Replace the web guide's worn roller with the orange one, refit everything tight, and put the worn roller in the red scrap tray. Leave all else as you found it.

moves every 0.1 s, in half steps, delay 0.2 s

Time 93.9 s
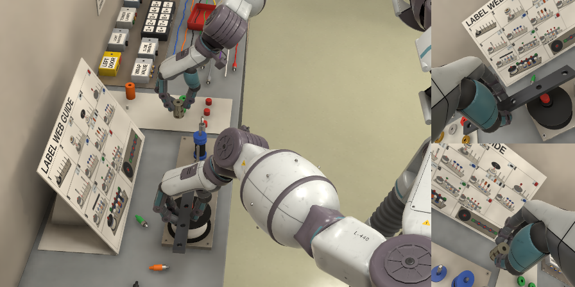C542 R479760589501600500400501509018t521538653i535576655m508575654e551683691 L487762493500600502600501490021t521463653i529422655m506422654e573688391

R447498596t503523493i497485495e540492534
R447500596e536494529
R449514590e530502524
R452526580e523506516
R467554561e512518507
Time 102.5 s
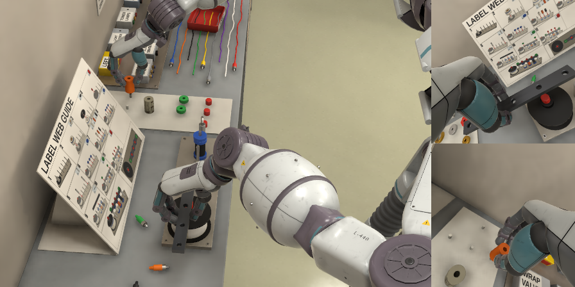C542 R442782643500600500400500509018t522537653i534574654m509576654e560689698 L487762493500600502600501490021t521463653i529423655m506422654e573688391

R522418466t502519494i498491497m500490496e510466510
R534434448t502521493i498490496m500489495e506474505
R543454432t502522493i498489496e502482501
R552470419e495488496
R559488409e486496492
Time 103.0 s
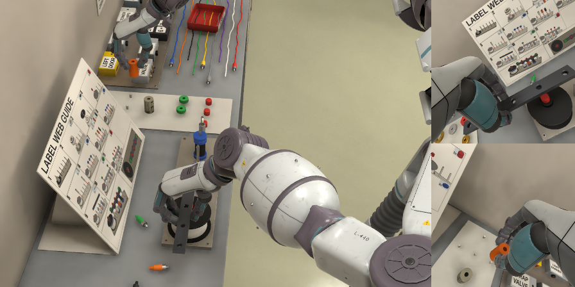C542 R447763635500600500400500509018t522537653i534574654m509576654e563681701 L487762493500600502600501490021t521463653i529423655m506422654e573688391

R563498404e480502487
R560498405e476504481
R560498405e473504476
R562502406e468506472
R563504404e462508467
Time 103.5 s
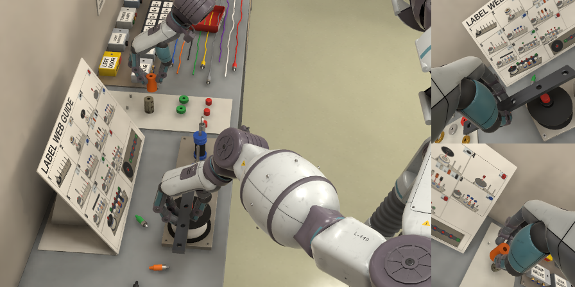C542 R462760611499600500400499509017t522537653i534574654m509576654e560680699 L487762493500600502600501490021t521463653i529423655m506422654e573688391

R560500405501500498500e459508462
R560498405e455508457
R560500405e453508453
R563504404e450510447
R560500405e449510442
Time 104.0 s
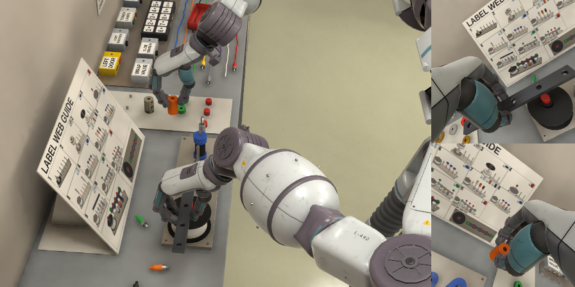C542 R478760587499600500400499509017t522537653i534574654m509576654e551682691 L487762493500600502600501490021t521463653i529423655m506422654e573687391

R555502414e452512442
R548504426e457512445
R533516449
R518524471
R507520491
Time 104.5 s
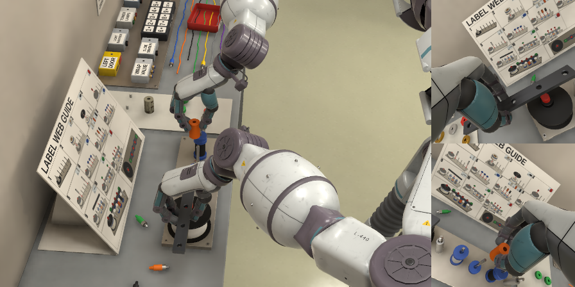C542 R492761565500600500400500509017t522537653i534574654m509576654e539685677 L487762493500600502600500490021t521463653i529423655m506422654e573688391

hold
hold
hold
hold
R497502500
R496504502
